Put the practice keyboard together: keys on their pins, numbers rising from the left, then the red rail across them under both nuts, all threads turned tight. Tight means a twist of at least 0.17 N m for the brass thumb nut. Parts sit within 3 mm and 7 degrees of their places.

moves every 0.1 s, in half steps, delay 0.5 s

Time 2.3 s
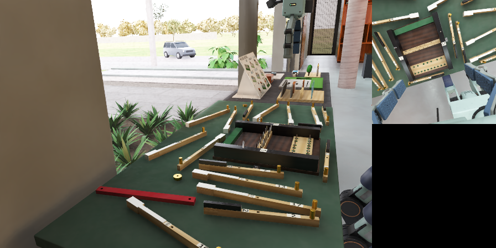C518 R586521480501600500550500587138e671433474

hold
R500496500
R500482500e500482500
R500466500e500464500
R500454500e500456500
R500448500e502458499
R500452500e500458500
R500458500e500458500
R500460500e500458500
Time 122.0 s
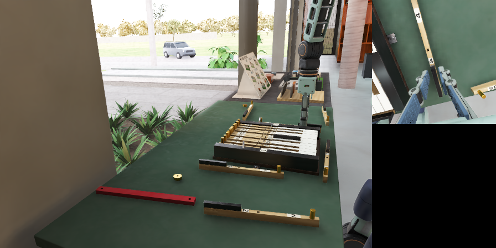C518 R616590513500600500546500589026e621437482

hold
hold
hold
hold
hold
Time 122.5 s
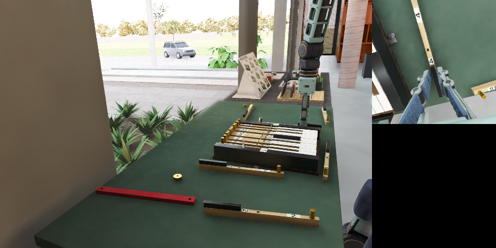C518 R616590513500600500546500589014e622438482

R500488500
R500472500
R496446495
R490426486
R477418471
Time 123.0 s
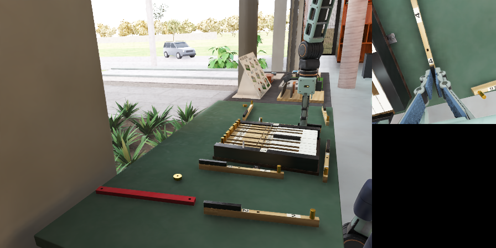C518 R616590513500600500546500589009e621438482

R465422452
R450442433
R438464420
R429486412
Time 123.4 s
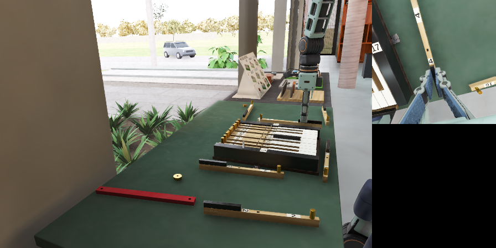C518 R615582512500600500546500589009e622430474

R428496406
R428500406499498502500
R428500406
R428502406
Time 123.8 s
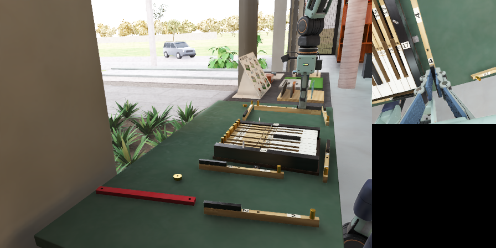C518 R608568502500600500546500589009e621422460

R428502406
R434500415
R444502427
R459514445
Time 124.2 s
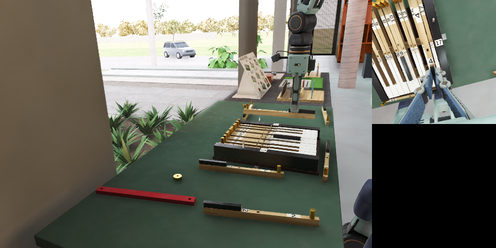C518 R591566480501600501545499589009e614418445

R471526465
R484528482
R494522493
R500512500
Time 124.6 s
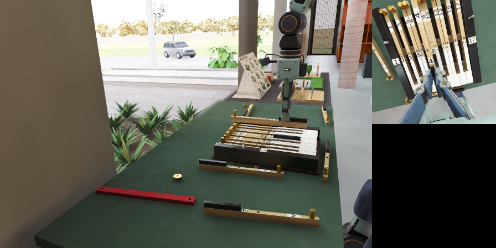C518 R576566461501600501545499589009e608418436

hold
hold
R500500500
hold
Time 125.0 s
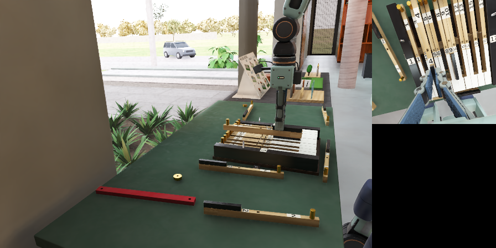C518 R571571454501600500545499589009e602420436

R497502503500498500500
R493504506
R493506506
R497508503
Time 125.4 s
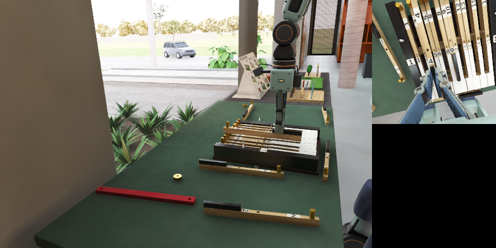C518 R571572454500600500545500589009e601421437

R498510501
R500510500
R500508500501500502500
R502508499
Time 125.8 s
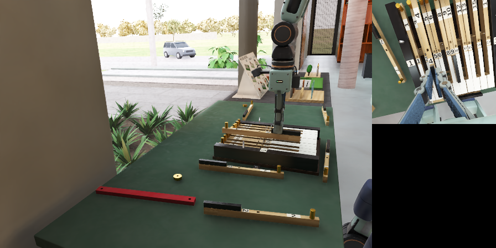C518 R570573455500600500544500590009e600422438

R501510498501500502500
R499510498
R500510500501500502500
R501508502501498502500
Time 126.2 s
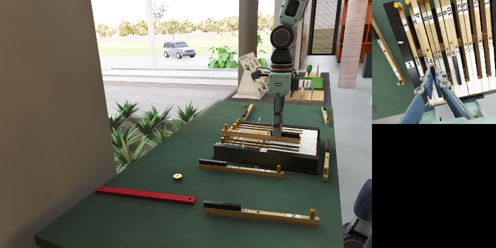C518 R569575455500600500544500590009e598423439

R501508502
R502510499
R500510500
R500508500500502500500
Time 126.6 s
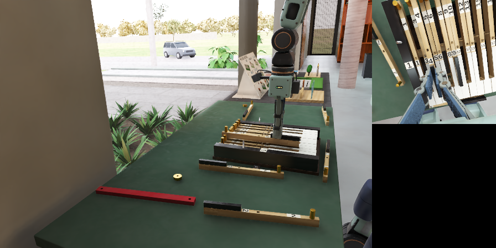C518 R570577455499600501544500590009e596424440

R500508500
R500508500
R500508500
R500508500499500498500
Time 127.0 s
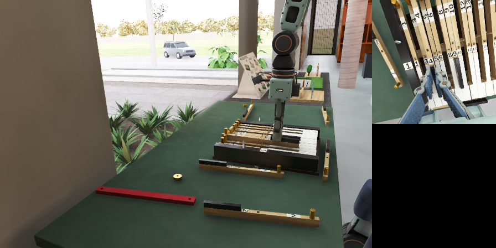C518 R570580455499600501544500590009e595426441

R498508501
R498508501499500498500
R500506500
hold
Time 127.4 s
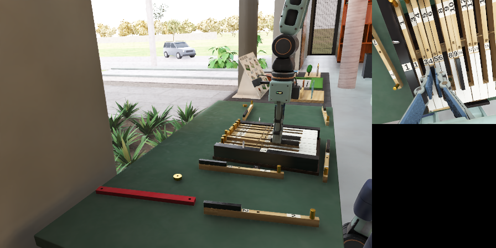C518 R570581455499600501544500590009e593427442

hold
hold
R500500500500500500510
R500500500500500500506
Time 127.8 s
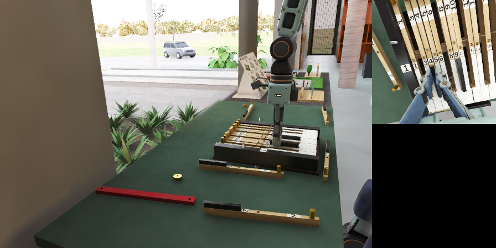C518 R570583455500600500544500590009e591428443

hold
hold
hold
R500490500
R500476500
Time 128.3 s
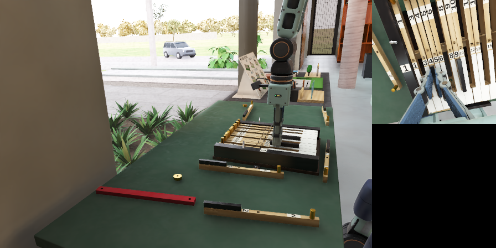C518 R570583455500600500544500590011e591429443

R499458504
R499446513500504500514
R501458531500512500500
R501478554500520500500
R500494581499530498500
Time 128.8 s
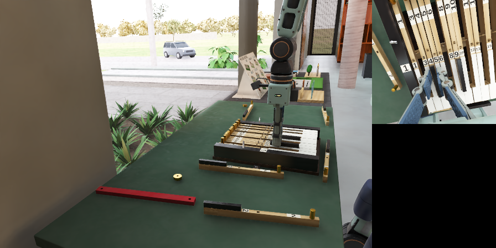C518 R570582455500600500544500590015e592428442

R500500602500540500500
R502500616500544500500
R503500620500546500500
R501500622500546500500
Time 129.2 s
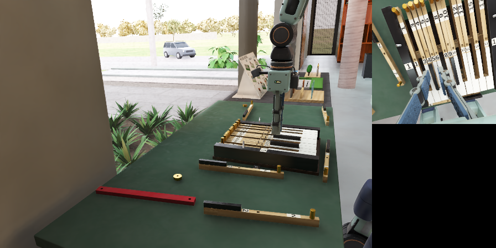C518 R570572460500600500550500587029e601422441

R501500622502546499500
R500500625502548499500e480536545
R500502623502548501500e478542548
R501506622502546501500e479546552
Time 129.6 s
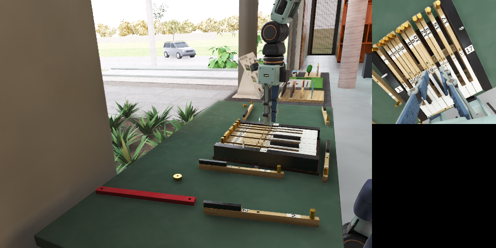C518 R570572482500600499573500568029e599427451

R502508624502546501500
R501516622501546502500
R501522620500546500500
R501526622502546499500
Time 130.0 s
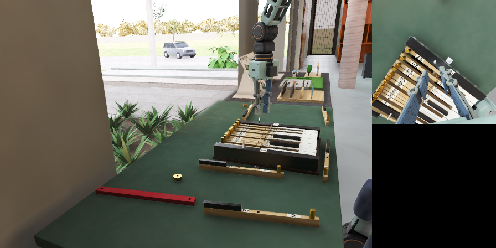C518 R570572506501600499591500541029e597432460

R499528621502546501500
R501524606502540501500
R500520587502534501500
R499514563504524501500
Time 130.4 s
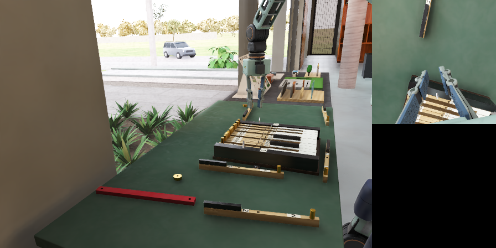C518 R571575536500600498600500503029e592449476

R498508538502514501500
R499502519502508501500
R500502506
R498500501
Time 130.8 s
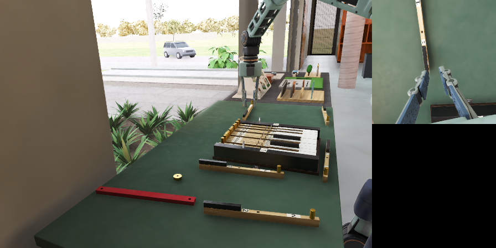C518 R571580561501600498596499470029e592469489

hold
R500500500500498500497
R498504501500498500497
R498508501
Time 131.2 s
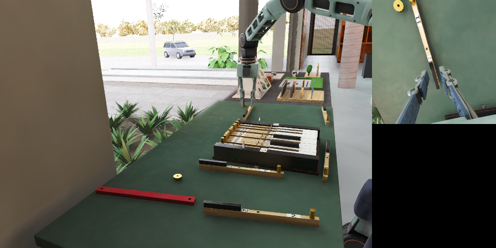C518 R571582568500600499592499461029e593474492

R496516501
R496524501500498500500
R498528501
R498526501
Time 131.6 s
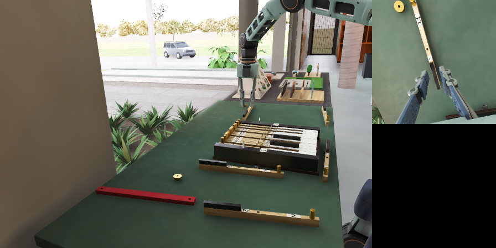C518 R571582568500600500592500461029e593474492

R498520501
R500516500
hold
hold
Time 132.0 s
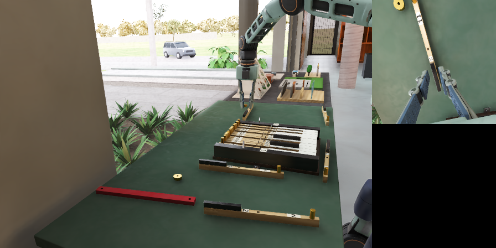C518 R570586568500600499593500462026e592478493

R500500500500500500474
hold
hold
hold
